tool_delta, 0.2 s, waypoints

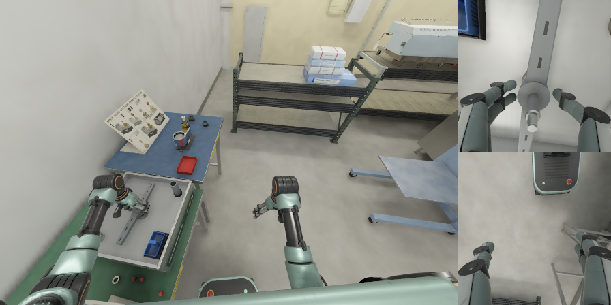R 191 707 277, 0 100 0, -100 0 -7, 126, tips 0 -75 146, 12 74 147, -12 74 147. L -437 733 303, 1 100 0, -100 1 5, 58, tips 0 38 145, 12 -37 146, -12 -37 146. Base. Camera 1661, 0 74 68, 100 0 0

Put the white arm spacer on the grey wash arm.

R500500500500500500500 L502499444499500500501i500499500m500499500 B500500500
